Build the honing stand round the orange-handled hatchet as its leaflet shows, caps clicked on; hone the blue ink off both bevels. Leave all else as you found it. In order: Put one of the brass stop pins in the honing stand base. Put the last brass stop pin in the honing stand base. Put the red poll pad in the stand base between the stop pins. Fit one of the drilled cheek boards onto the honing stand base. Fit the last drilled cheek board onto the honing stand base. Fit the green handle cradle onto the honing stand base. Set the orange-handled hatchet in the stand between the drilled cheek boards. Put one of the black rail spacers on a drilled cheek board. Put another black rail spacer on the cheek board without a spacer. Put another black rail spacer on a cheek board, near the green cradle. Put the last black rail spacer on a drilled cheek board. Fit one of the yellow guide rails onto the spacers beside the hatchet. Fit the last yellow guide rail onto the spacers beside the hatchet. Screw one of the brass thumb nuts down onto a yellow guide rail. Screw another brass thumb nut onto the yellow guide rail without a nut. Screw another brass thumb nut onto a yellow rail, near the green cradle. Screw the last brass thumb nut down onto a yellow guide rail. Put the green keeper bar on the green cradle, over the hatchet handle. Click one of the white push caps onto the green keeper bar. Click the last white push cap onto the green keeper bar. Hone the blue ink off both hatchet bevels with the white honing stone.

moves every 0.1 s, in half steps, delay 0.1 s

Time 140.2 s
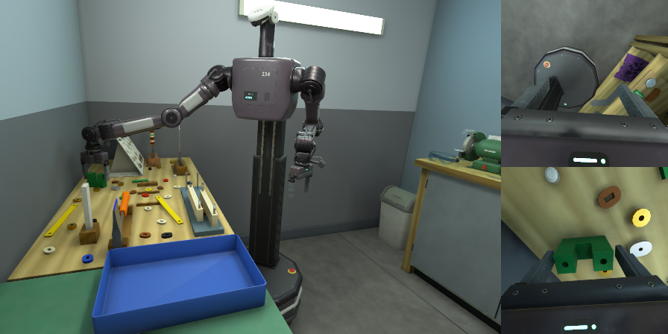C514 R326608567500600501599500486096e411532589 L560602531500600500432500426110e586539617

R503496500499500501460
R503498500499500501460
R504498501500500500460
hold
R501496501
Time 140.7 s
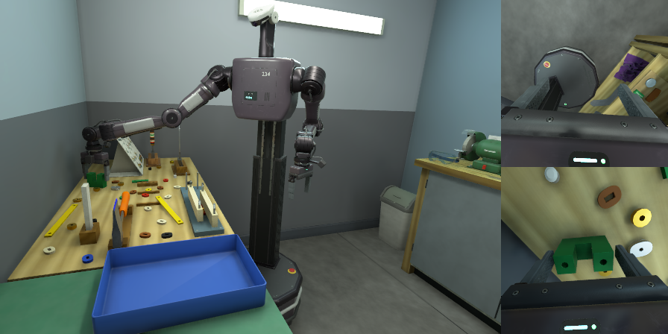C514 R326608567500600500599500486088e411533589 L560602531500600500432500426110e586539617

R501496501500500500460
R501496501500500500490
R504496501500500500490
R504496501500500500490
hold
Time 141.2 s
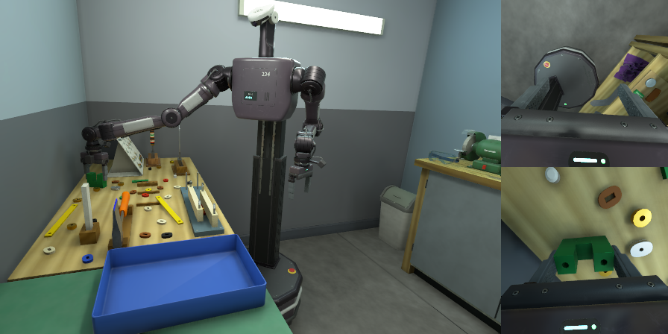C514 R326608567500600500599500486078e411533589 L560602531500600500432500426110e586539617

hold
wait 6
R504468501
R507444502500498500500
R521448502
R542462501
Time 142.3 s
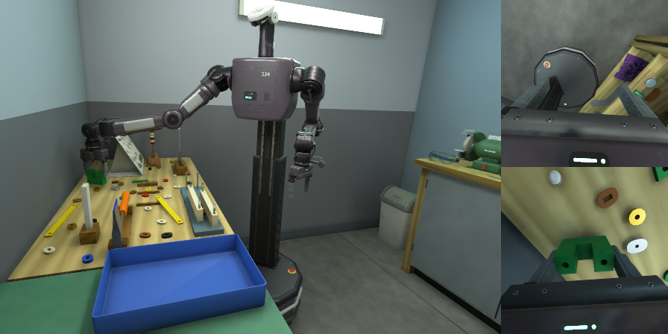C514 R326601567500600500599500487078e414536590 L560602531500600500432500426110e586539617

R569472500
R590478501
R603480500500500500500
R606480500
R606480500
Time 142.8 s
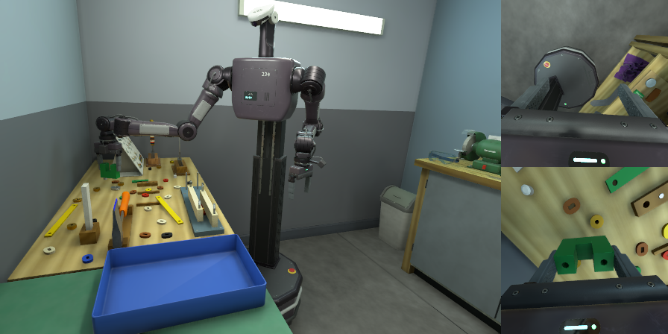C514 R348594567499600500599501487078e433552600 L560602531500600500432500426110e586539617

R606480500500498500500e569532548
R606482500501488499500
R607482502500478497500
R606480500499474499500
R606480500500474500500
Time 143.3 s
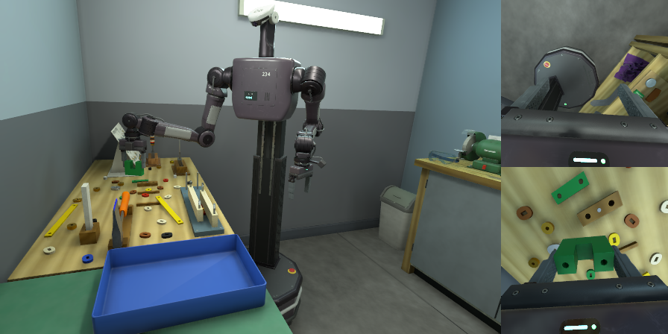C514 R377590567500600500600500498078e451558614 L560602531500600500432500426110e586539617

R606480500501476499500
R606482500501476499500
R605482499500478500500
R606480500500482500500
R606480500500486500500
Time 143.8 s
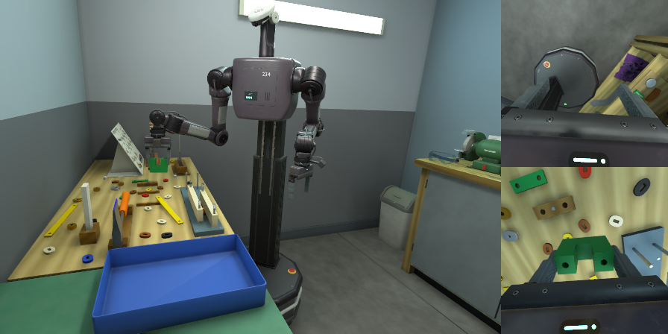C514 R406585567499600500598501520078e465557630 L560602531500600500432500426110e586539617

R606482500501488499500
R603482500501488499500
R598482500500488500500
R581486500499490499500
R559490501499492499500
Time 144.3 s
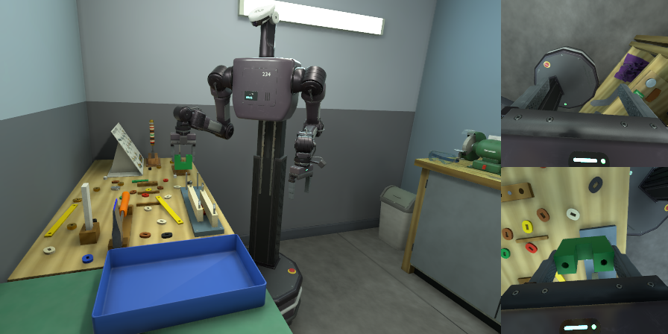C514 R433580567499600500595501531078e468550646 L560602531500600500432500426110e586539617

R531494500
R510498499
hold
hold
hold
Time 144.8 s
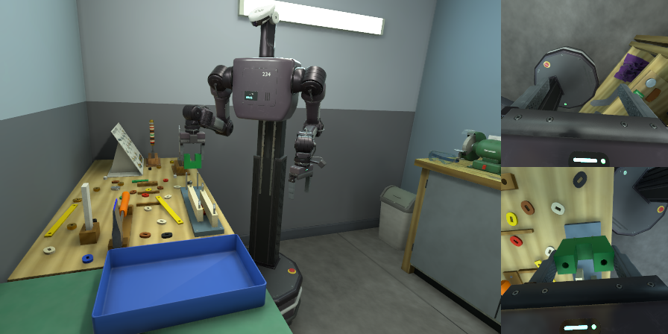C514 R439579567500600500594500534078e467548648 L560602531500600500432500426110e586539617

hold
R499500501
R497502500
hold
R500498500
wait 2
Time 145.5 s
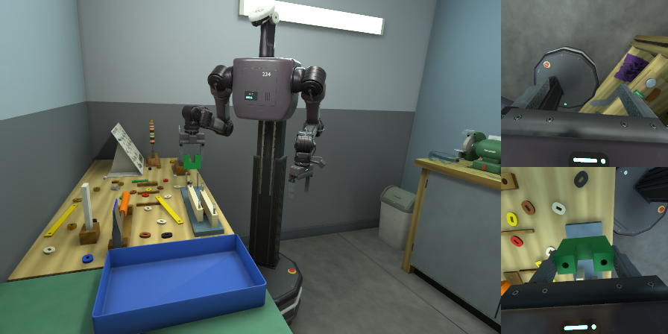C514 R439579567500600500594500534078e467549648 L560602531500600500432500426110e586539617

hold
R501500496
R503502492
R504502490
R504502490
R503502492
R503504492
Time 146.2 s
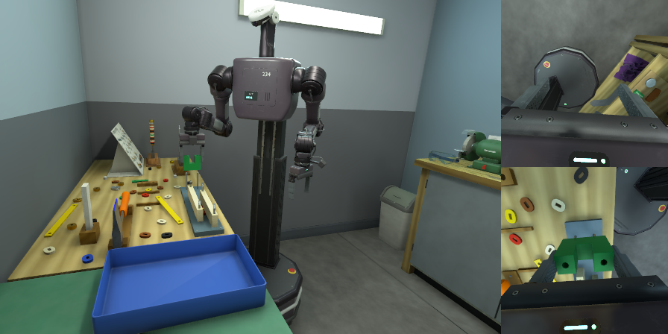C514 R439580564500600500594500534078e466550646 L560602531500600500432500426110e586539617

R506504492
R504502490
R503502492500502500500
R503504497
R503508500
